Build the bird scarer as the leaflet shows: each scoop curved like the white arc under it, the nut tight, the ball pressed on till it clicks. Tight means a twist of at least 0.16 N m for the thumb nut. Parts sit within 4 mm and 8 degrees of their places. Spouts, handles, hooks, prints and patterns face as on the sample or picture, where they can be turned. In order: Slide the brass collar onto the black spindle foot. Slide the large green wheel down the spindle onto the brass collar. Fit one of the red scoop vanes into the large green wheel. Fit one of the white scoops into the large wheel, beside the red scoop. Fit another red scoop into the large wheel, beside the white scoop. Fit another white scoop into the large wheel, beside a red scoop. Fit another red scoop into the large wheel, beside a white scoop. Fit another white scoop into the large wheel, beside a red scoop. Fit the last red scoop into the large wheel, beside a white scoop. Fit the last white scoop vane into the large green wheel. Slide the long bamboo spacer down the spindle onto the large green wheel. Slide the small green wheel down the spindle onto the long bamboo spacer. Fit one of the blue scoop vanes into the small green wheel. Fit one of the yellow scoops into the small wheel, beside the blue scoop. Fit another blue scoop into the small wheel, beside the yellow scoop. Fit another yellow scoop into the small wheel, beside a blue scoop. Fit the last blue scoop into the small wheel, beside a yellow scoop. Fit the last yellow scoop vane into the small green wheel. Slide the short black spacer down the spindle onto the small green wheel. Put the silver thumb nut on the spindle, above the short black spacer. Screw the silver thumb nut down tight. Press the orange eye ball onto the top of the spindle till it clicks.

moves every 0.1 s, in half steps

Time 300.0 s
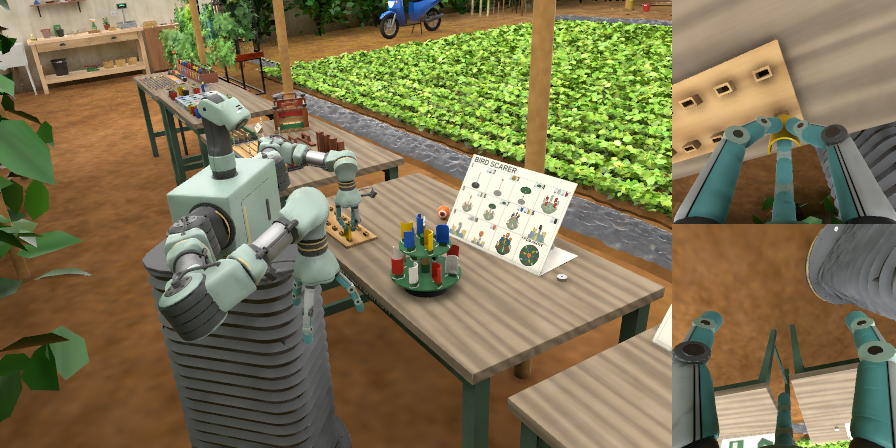C524 R477664501501600499531500595142t500418647i571541647m429541647e427626456 L494716713500600500560500420005t500511647i509495647m491495648e428647737

Lt500497498i495503497m505503497
Lt500490494i486508490m515508489
Lt500483489i477512482m523513481
Lt500482489i476512482m525514480
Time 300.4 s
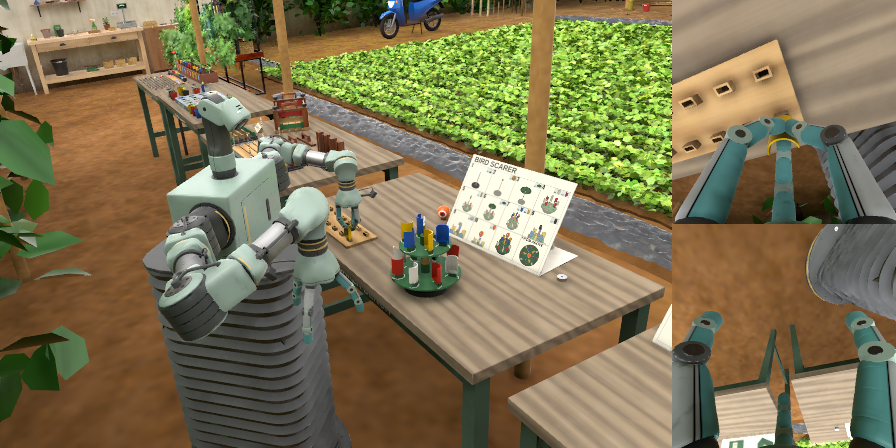C524 R477664501501600499531500595142t500418647i571541647m429541647e427626456 L494716713500600500560500420000t500508645i507498645m493496646e428647737

L500496500t500486492i481507488m520513485
L500486500t500489494i485504491m517511488
L500472500
L498454501
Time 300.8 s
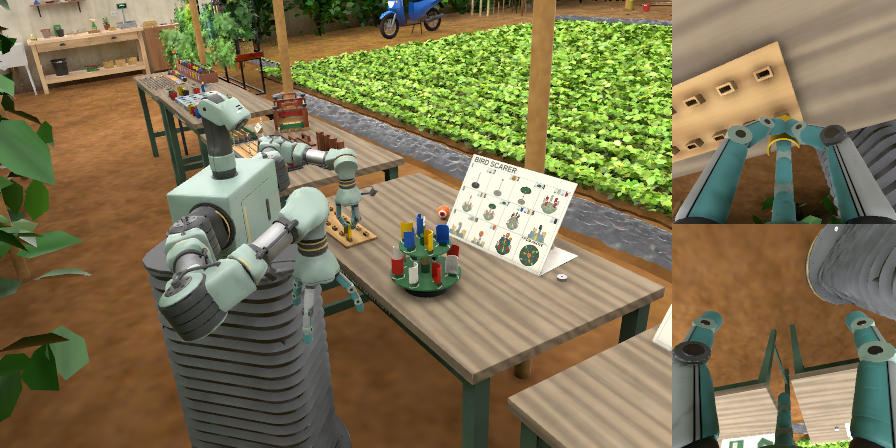C524 R477664501501600499531500595142t500418647i571541647m429541647e427626456 L494714713500600500560500420000t500508645i507498645m493496646e428646737

L497440499
L505428490500494500500
L515422480500486500500i484503491m517512487e527484504
L529424465500474500500e550490505
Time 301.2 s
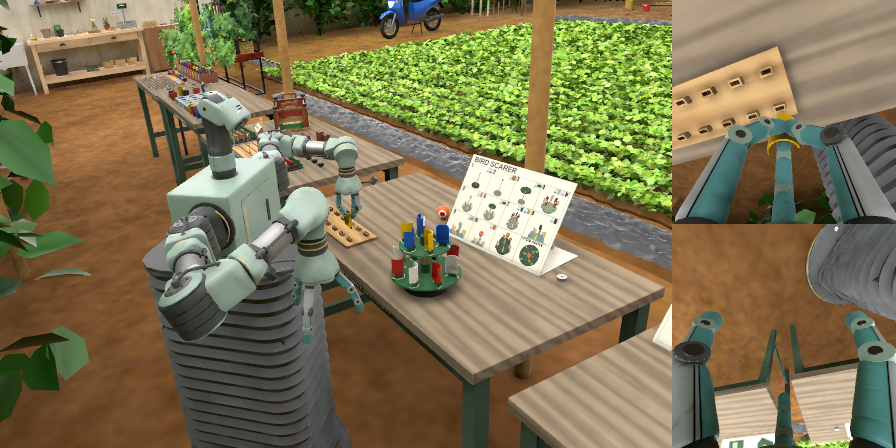C524 R477664501501600499531500595142t500418647i571541647m429541647e427626456 L496702712501600500564500423000t500508645i506498645m493496646e429643738

L542430455500462500500e571496504
L551438443500454500500e587494503
L556444440500450500500e602496496
L559450435500450500500i484502491m517513487
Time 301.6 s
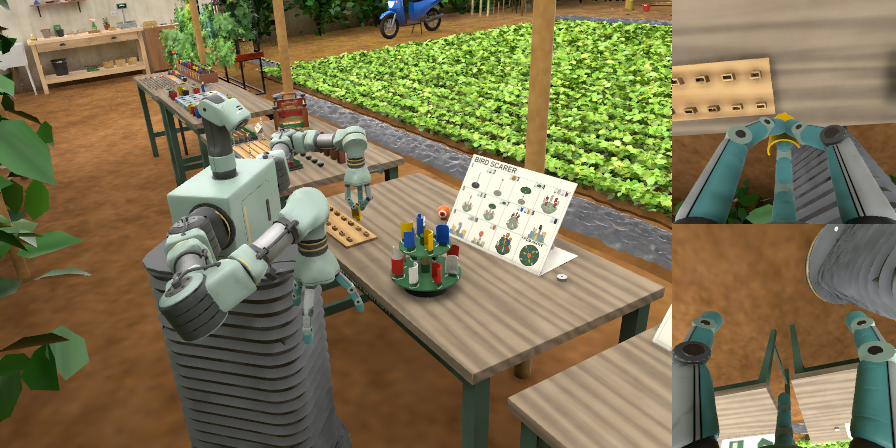C524 R477664501500600499531500595142t500418647i571541647m429541647e427626456 L504692703500600500582500442000t500508645i506498645m493496646e442642738

L559450435500450500500
L559454435500450500500
L559452435498450501500
L559452435498450501500
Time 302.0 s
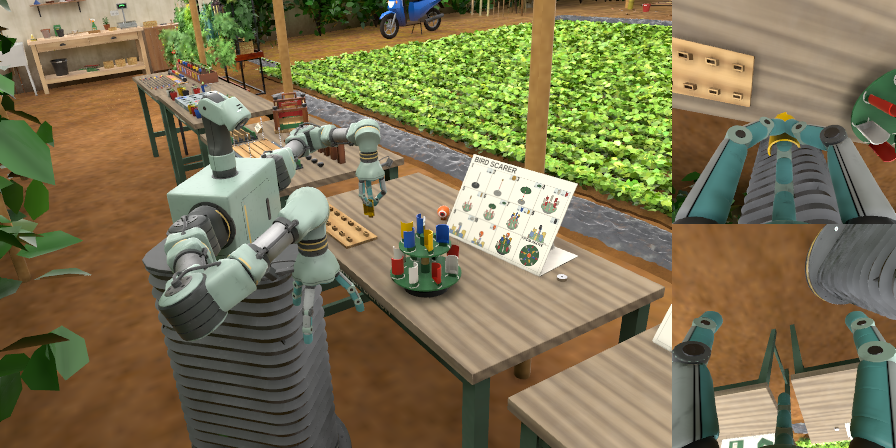C524 R477664501501600499531500595142t500418647i571541647m429541647e427625456 L515684692500600500595500468000t500508645i506498645m493496646e459639736

L560452434499450498500i484501491
L559452435500450500500
L559452435499450498500
L559452436500450500500i484501492m518514486
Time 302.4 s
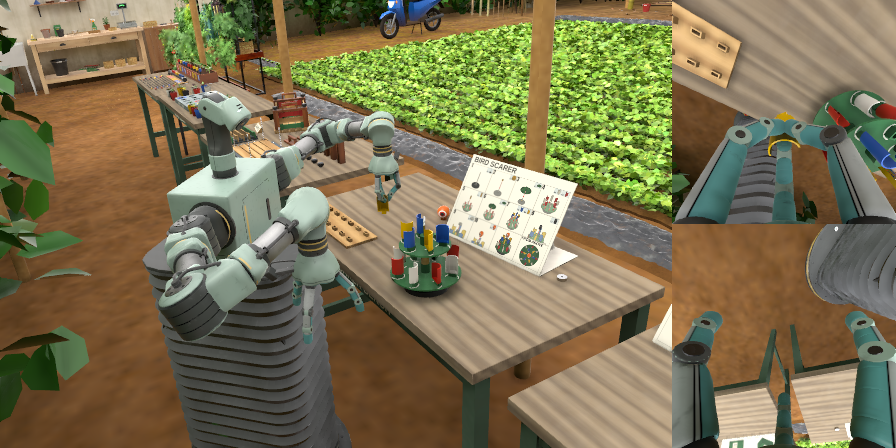C524 R477664501501600499531500595142t500418647i571541647m429541647e427625456 L525677681500600500600500497000t500508645i506497645m492496646e476635730

L559452436499450498500
L559452435500450500500
L559452435499450498500
L559452435500450500500
